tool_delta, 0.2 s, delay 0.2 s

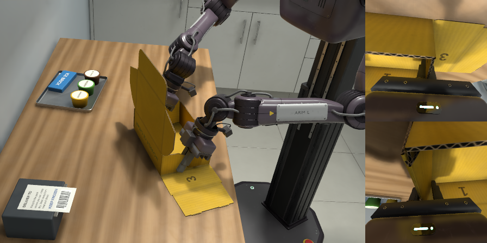R -40 749 1040, -45 86 -22, 43 -1 -90, 27. L 68 765 844, -41 89 -18, 41 0 -91, 2. Base. Camera 784, 6 58 81, 100 -10 0

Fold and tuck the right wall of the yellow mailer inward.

R501495503501501500482 L506500507500501500498 B500500500
